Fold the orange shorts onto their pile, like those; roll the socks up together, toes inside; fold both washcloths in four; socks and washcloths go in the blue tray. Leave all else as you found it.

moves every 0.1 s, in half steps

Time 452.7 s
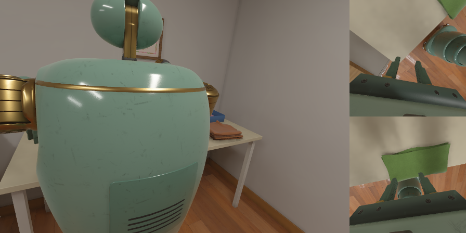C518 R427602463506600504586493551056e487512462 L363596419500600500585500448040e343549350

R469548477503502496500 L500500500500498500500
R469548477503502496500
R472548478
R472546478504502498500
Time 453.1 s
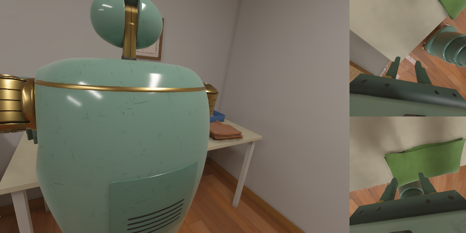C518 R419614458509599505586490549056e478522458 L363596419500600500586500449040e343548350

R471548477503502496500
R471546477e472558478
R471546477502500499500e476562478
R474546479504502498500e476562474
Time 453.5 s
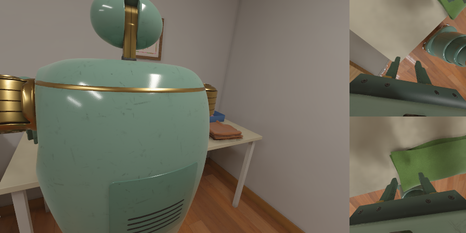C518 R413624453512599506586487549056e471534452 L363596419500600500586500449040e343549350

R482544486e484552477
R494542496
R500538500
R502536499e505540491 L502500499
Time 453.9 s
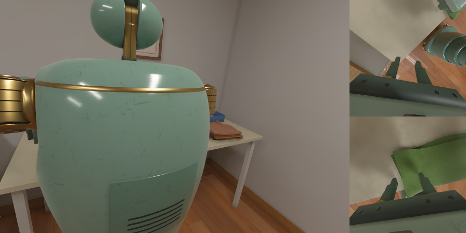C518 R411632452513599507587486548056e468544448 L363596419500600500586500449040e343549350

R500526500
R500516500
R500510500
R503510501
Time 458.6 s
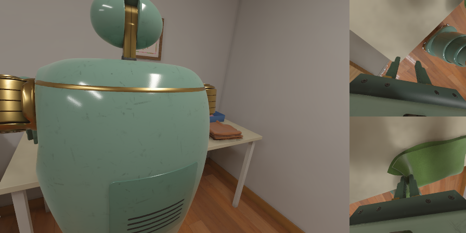C518 R420626457521597512585476547009e475543455 L363596419500600500586500449040e343549350

R518472509493500512500
R518472509493502512500
R521476512491502513500
R526478512491500513500
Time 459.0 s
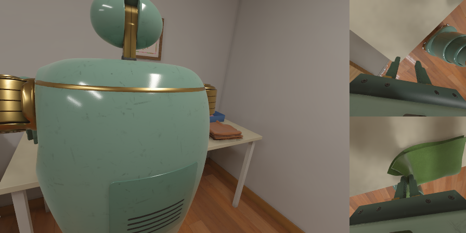C518 R424620459510599506587488548009e486539462 L363596419500600500586500449040e343549350

R529480513491500513500
R527482514491500513500
R527480514490500516500
R527482514492500515500
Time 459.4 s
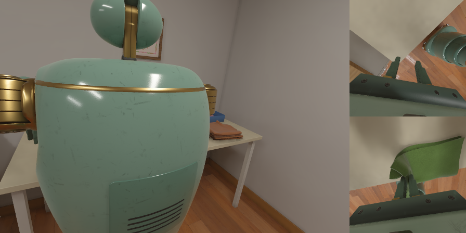C518 R430616462499600500587501548009e499537468 L363596419500600500586500449040e343549350

R528486515492500515500
R529492515490500516500
R529496515490500516500
R530496516490500516500
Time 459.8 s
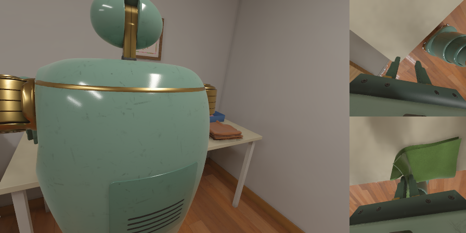C518 R436614465489599494587512548008e513538471 L363596419500600500586500449040e343549350

R530494516490500516500
R529494513492500515500
R517498507495500512500
hold
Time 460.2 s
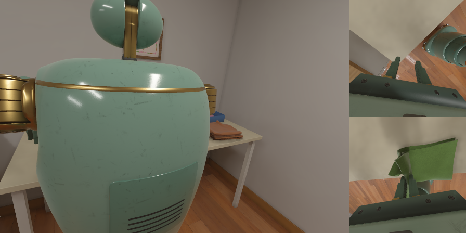C518 R442613468478597488585525547008e524541471 L363596419500600500586500449040e343549350

hold
hold
R502498499
R504498500
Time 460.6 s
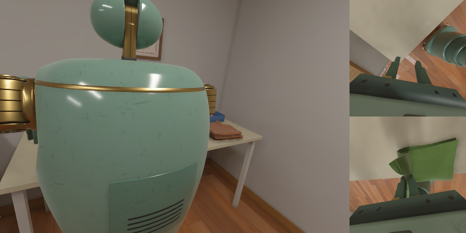C518 R442613468477597488584526547008e524541471 L363596419500600500586500449040e343549350

R512504505496500506500
R521508510493500512500
R527508514490500516500
R529508515490500516500
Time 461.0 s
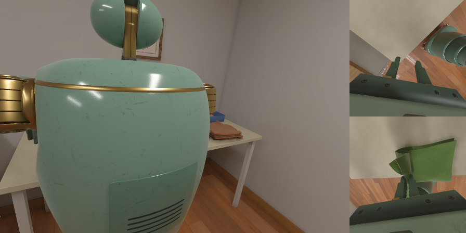C518 R445614470472595485583532546008e531543470 L363596419500600500586500449040e343549350

R527508514492500515500
R526510512492500515500
R524514513492502515500
R523516511492502515500
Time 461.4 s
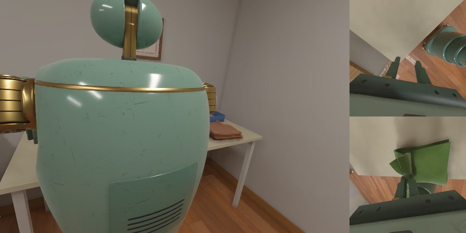C518 R451617474461589478578545543008e540547468 L363596419500600500586500449040e343549350

R523518511492500515500
R521518510494500514500
R521518510494500514500
R521518510492500515500
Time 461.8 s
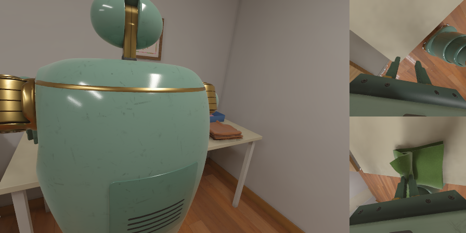C518 R456621476451583473573555541008e546552465 L363596419500600500586500449040e343549350

R521524510491500513500
R520528508493500512500
R518528509493500512500
R518526509495502512500
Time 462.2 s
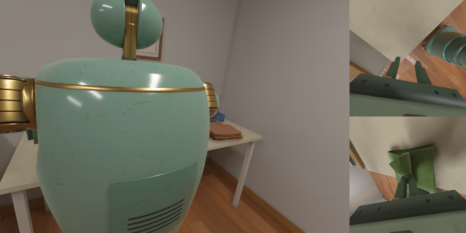C518 R460627478444577469567564537008e549557462 L363596419500600500586500449040e343549350

R512516505497502508500
hold
hold
R499500498
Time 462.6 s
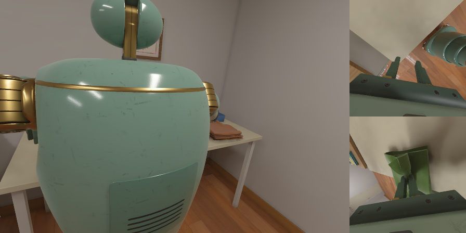C518 R462629479441574468565567536008e550559461 L363596419500600500586500449040e343549350

hold
R502500499
R505500502
R509500505499498503500
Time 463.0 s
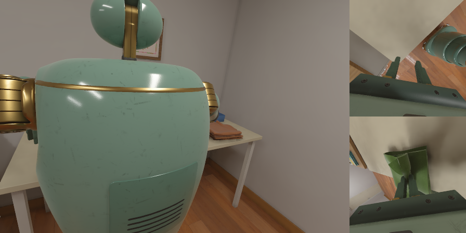C518 R462629479441574468565567536008e550559461 L363596419500600500586500449040e343549350

R512502505497498504500
R512502505497500504500
R512500505
R511500504499500503500e504496500
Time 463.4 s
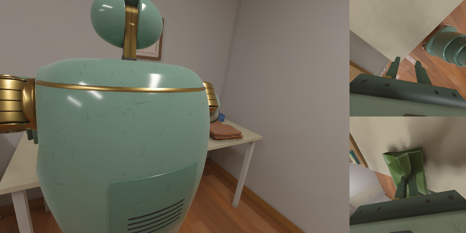C518 R465630481440573467564569535008e551559460 L363596419500600500586500449040e343549350

R505500502
R503500501499500503500
hold
R500498500
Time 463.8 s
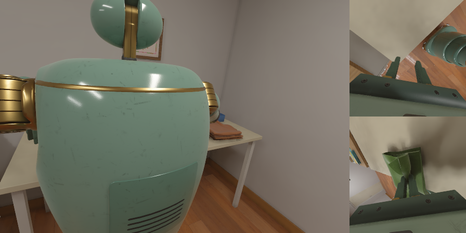C518 R466630481439572466563570535008e551559460 L363596419500600500586500449040e343549350

hold
R499498498500500500507
R496496497
R494492496500500500515
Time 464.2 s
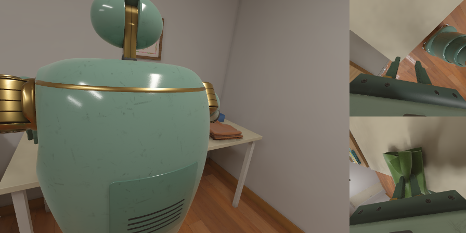C518 R465629481439572466563569535028e551559460 L363596419500600500586500449040e343549350

R490488494
R490488494500500500515
R492488493
R492490493500500500515
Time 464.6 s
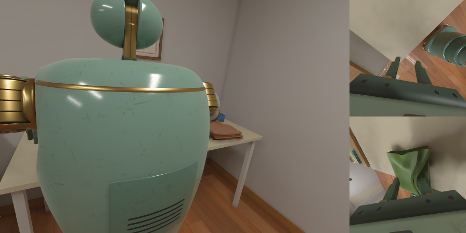C518 R463627480439572466563569535058e551558461 L363596419500600500586500449040e343549350

R493490495
R493488495
R503488501
R515486508
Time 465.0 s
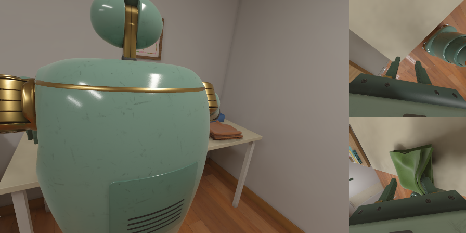C518 R463625479439572467563569535060e552557461 L363596419500600500586500449040e343549350

R521486512
R523486511
R521486512
R521486512
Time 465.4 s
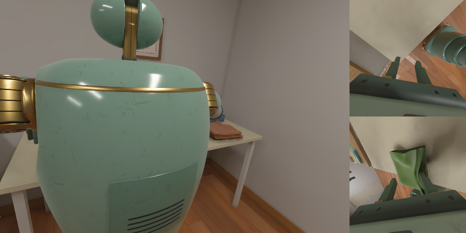C518 R467622482439572467563569535060e555555460 L363596419500600500586500449040e343549350

R521488512
R521486512
R521478510504500494500
R517468507508500485503
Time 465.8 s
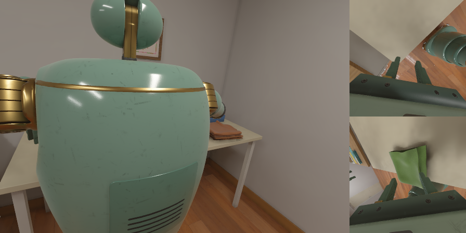C518 R472619484440573467564568536060e557552460 L363596419500600500586500449040e343549350

R514462506509500482500
R512462507511500481500
R502474499514492482500
R489482492514484484500
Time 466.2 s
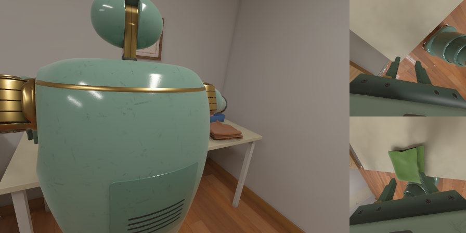C518 R473611485453584474572553544063e558546462 L363596419500600500586500449040e343549350

R482488486514480484500
R481488485516480483500
R482488486516482483500e467480519
R482488486516482483500
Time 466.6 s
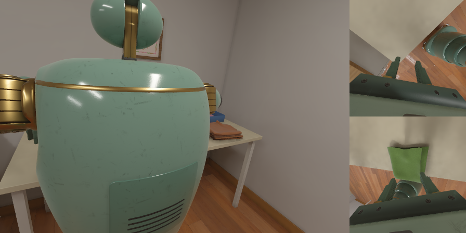C518 R469609482468592479570538560063e552543465 L363596419500600500586500449040e343548350

R482488486516480483500
R482488486516480483503
R481486489516482483500
R483486488516482483500
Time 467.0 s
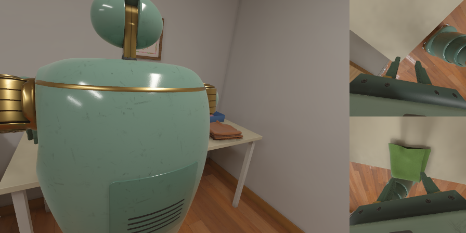C518 R465606480483598487564521574066e545539468 L363596419500600500586500449040e343549350

R483486488516480483500
R482486486514480482500
R481486489516482483500
R481488489516482483500
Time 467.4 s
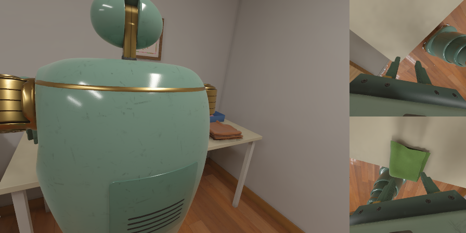C518 R461603478497600498555504584066e535536471 L363596419500600500586500449040e343548350

R488490493509488491500
R496496497503496496500
hold
hold
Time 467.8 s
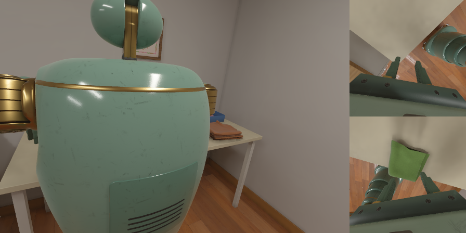C518 R460602477500600500552500586066e531534472 L363596419500600500586500449040e343548350

R504504489508492503500
R507510483517482503503
R511514481521478503500
R511514481524480504505
